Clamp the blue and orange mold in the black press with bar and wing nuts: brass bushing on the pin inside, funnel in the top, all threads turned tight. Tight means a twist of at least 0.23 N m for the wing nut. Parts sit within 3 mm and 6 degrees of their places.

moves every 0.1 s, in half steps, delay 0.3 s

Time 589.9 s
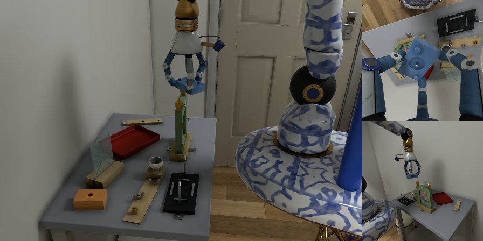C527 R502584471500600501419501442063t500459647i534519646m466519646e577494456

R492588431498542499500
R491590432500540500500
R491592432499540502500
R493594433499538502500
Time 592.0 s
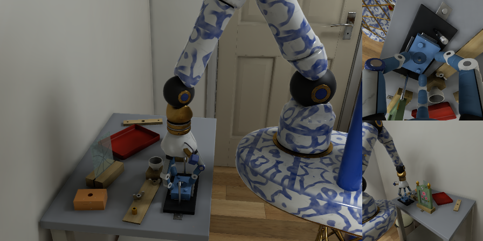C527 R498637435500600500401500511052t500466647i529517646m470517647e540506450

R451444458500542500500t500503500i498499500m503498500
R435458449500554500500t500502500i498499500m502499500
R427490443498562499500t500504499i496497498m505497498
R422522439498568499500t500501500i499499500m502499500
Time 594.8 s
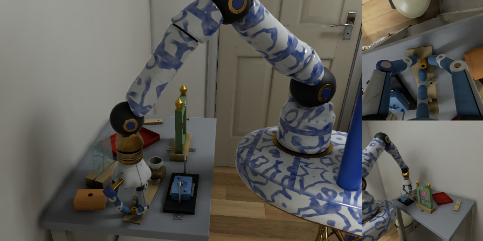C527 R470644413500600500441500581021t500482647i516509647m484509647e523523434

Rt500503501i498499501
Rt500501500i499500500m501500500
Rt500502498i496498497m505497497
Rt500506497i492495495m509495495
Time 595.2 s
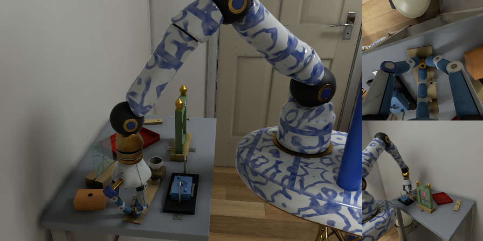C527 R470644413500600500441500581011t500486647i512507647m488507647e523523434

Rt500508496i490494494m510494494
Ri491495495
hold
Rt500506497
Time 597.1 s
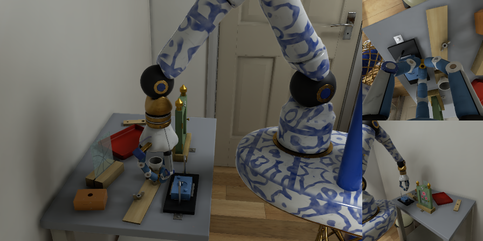C527 R488627426500600500443500582008t500488646i511506645m490506646e542505443

R522528514
R510516507
hold
hold
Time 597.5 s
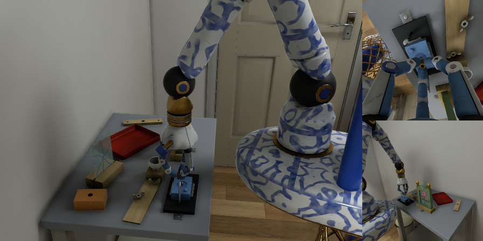C527 R499631433500600500444500583008t500488646i511506645m490506646e546503446

R500500500
hold
R500502500500502500500
R500506500i492497496m509494494
R500510500
R500510500
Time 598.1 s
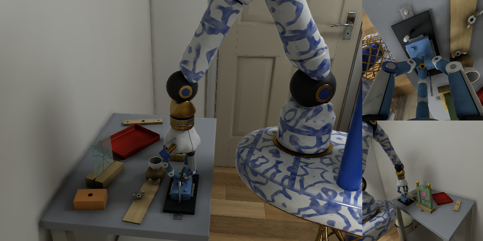C527 R500634434500600500444500583008t500488646i511506645m490506646e545503445

R500510500
R500510500
R500512500
R500512500
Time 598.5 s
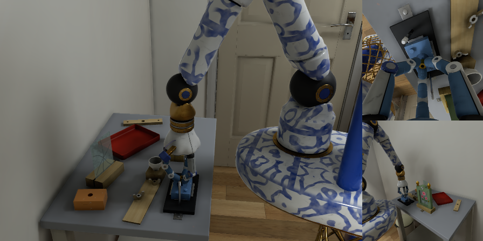C527 R500635434500600500445500583008t500488646i511506645m490506646e543504445

R500510500
hold
hold
Rt500505497i494497497m507496496
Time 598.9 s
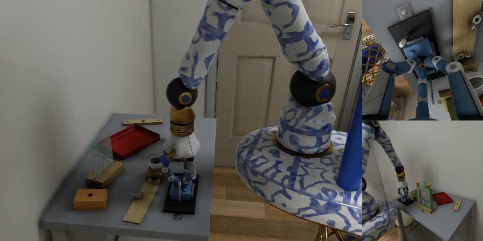C527 R500638434500600500445500583008t500488646i511506645m490506646e541505445

Rt500502499i498499499m502499499
Rt500499500i501500500m499500500
Rt500499500i501501500m499500500
Rt500498500i502501500m499501500
Rt500497500i502501500m498501500
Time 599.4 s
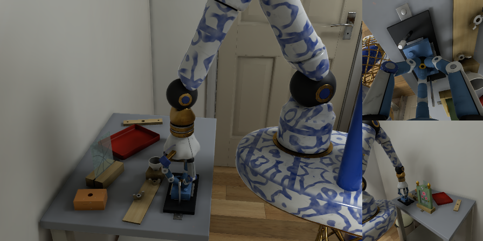C527 R500638434500600500445500583009t500488645i511506645m489506646e541506444

Ri502501500
Rt500497501m498501500
Rt500497501m498501500
Rm498501500
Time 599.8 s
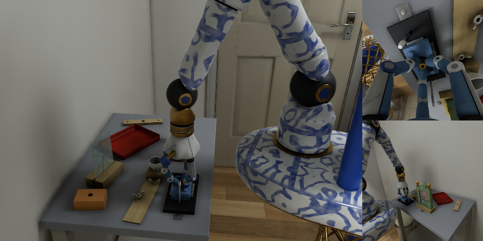C527 R500638434500600500445500583012t500486645i513507645m488507646e541506444

Rt500496501i501501500m498501500
hold
Rt500497501m500500501
R500500500t500493502i504502501m497502501
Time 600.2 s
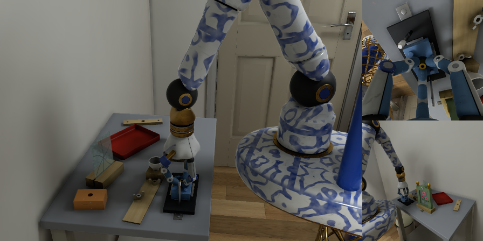C527 R500638434500600500445500583015t500484645i513508645m486508645e541506444

R500490500t500486502i509505501m491505501
R500478500t500478501i514508501m483510501
R500458500t500472500i516510501m483510501
R500444500t500473498i517510500m483510500
R498436499t500486499i516509500m485509500
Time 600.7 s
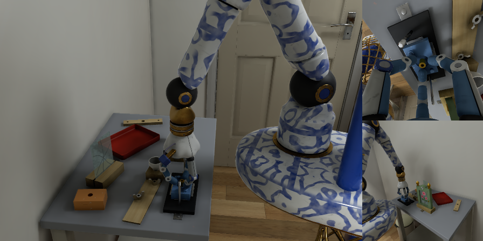C527 R500637434500600500445500583028t500477646i519511646m481511646e541505445

R494438499500502500500t500497500m490506500
R479452497500506500500
R462472496501510498500
R441490491501516498500
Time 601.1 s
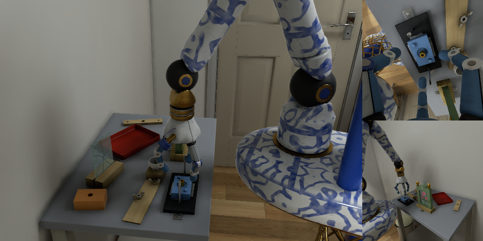C527 R500625434500600500445500583077t500448645i538522647m461522647e550501447

R426500489500520500500
R411508489499524502500
R403512487501526503500
R401516486502526501500
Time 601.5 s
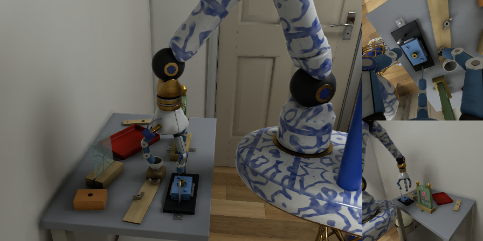C527 R490620433501600500453500588081t500451646i542524646m458524647e550501447

R401520486500526500500
R401524486499526502500
R403526487499526502500
R407528487501526503500
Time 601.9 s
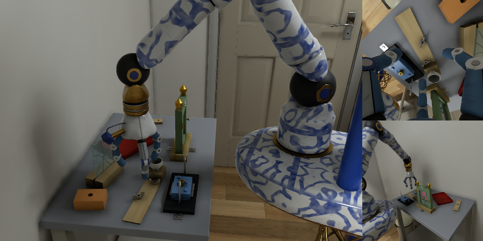C527 R471623430501600501469500595081t500451646i542524646m458524647e536509443

R414530488500524504500
R428530490498520504500
R444530493499516502500
R465526495
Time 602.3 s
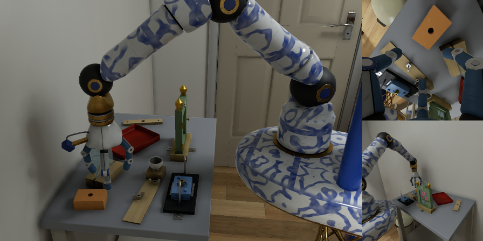C527 R451628428502600501488499599081t500451646i542524646m458524647e521523439

R481522498499504502500
R494512499
hold
hold
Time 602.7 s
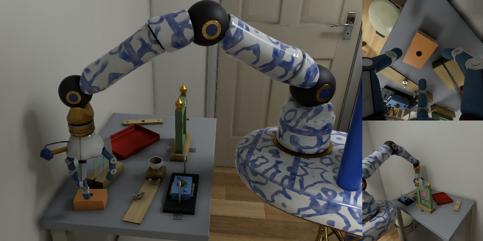C527 R441634426501600500497500600081t500451646i542524646m458524647e513535437

hold
R500510500
R500520500502500501500
R500528500
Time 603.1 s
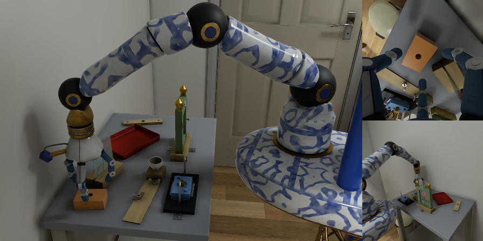C527 R440635426501600500498500600081t500451646i542524646m458524647e512536437

R502530501
R502528501
R500522500
R500512500
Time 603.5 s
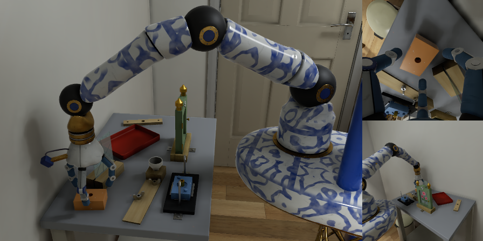C527 R440640426500600501498499600081t500451646i542524646m458524647e511538436

R500504500
hold
Rt500503500i498499500m502499500
Rt500509500i493496500m507496500
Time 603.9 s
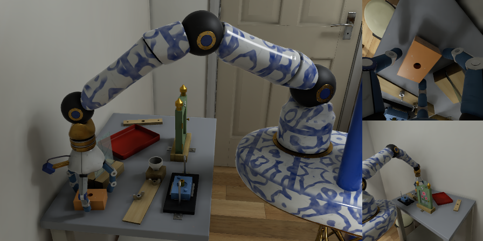C527 R440643426500600501498499600081t500451646i542524646m458524647e510540436

Rt500512500i490494500m510494500
Rt500512500i490494500m510494500
Rt500502500i496498499m504498499
Rt500505499i493495498m508495498
Rt500509497i489493496m512493496
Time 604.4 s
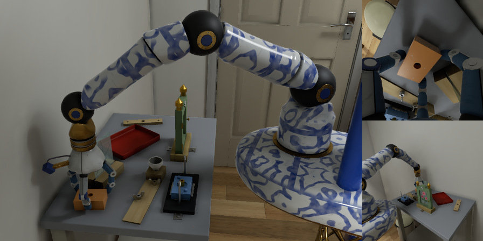C527 R440643426500600501498499600067t500459646i536521647m464521647e510540436

Rt500509498i489493497m511493497
Rt500512498i488492498m512492497
Rt500512498i489492498
Rm511491497
R500498500t500511498
R500486500
R502472501
R506454501500494500500
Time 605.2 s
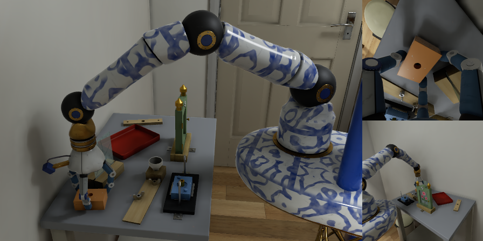C527 R440643426500600501498499600063t500460646i533520646m467520646e510540436

R516442503500488500500
R535444505500476500500i490491497m510491497
R555452509500462500500
R576460512500446500500
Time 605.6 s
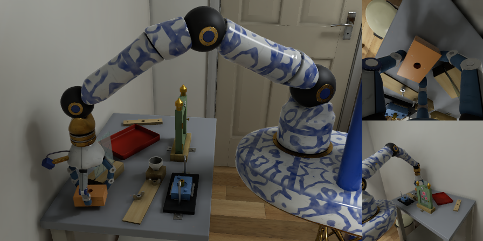C527 R441639426500600501496499600063t500459647i533520646m466520646e512537436

R588462515501438498500
R595464514501434498500
R595468514499432497500
R594472516499432497500t500512497i491490497m510491497
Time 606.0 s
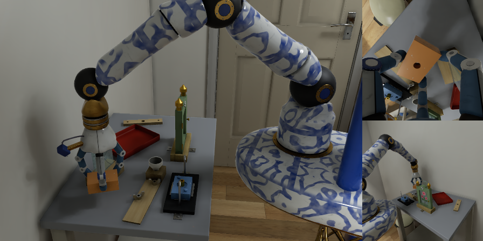C527 R451629428499600501471499596063t500459647i533519646m466519646e521524439

R594476516501434498500
R595480514501434498500
R590484514502436496500
R579500513502442496500
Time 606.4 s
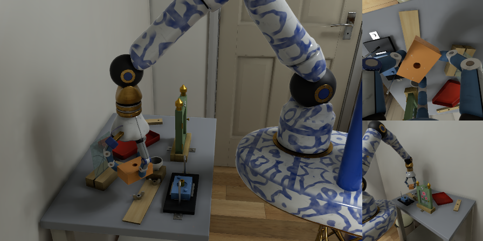C527 R471622431499600500429499571063t500459647i533519646m466519646e534510446

R565518511501452498500m508490497
R548538506501466498500
R533550504499476497500
R521546503499486497500
